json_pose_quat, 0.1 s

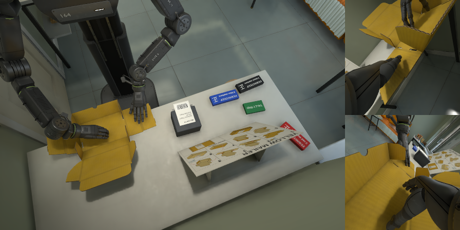R 416 -124 785, 0 1 -100, 2 100 1, 81, tips 12 -10 103, 18 89 104, 3 89 105, -11 90 102, -23 88 86. L 308 95 746, 2 0 -100, -97 24 -2, 28, tips 46 -87 63, 22 -122 80, 3 -133 80, -15 -123 80, -33 -102 73. Base. Camera 792 156 1740, -37 9 -92, 23 97 0
{"right": {"position": [0.416, -0.124, 0.785], "rotation": [0.002, 0.011, 1.000, 0.007], "gripper": 0.081, "thumb": [0.012, -0.010, 0.103], "index": [0.018, 0.089, 0.104], "middle": [0.003, 0.089, 0.105], "ring": [-0.011, 0.090, 0.102], "little": [-0.023, 0.088, 0.086]}, "left": {"position": [0.308, 0.095, 0.746], "rotation": [0.005, -0.618, 0.787, -0.007], "gripper": 0.028, "thumb": [0.046, -0.087, 0.063], "index": [0.022, -0.122, 0.080], "middle": [0.003, -0.133, 0.080], "ring": [-0.015, -0.123, 0.080], "little": [-0.033, -0.102, 0.073]}, "base": [0.000, 0.000, 0.000]}

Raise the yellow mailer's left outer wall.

{"right": {"position": [0.415, -0.124, 0.772], "ring": [-0.011, 0.091, 0.102]}, "left": {"position": [0.302, 0.094, 0.751], "rotation": [-0.002, -0.623, 0.782, 0.001], "gripper": 0.023, "thumb": [0.047, -0.087, 0.063], "index": [0.023, -0.119, 0.083], "middle": [0.004, -0.126, 0.089], "ring": [-0.015, -0.119, 0.084], "little": [-0.034, -0.104, 0.071]}}
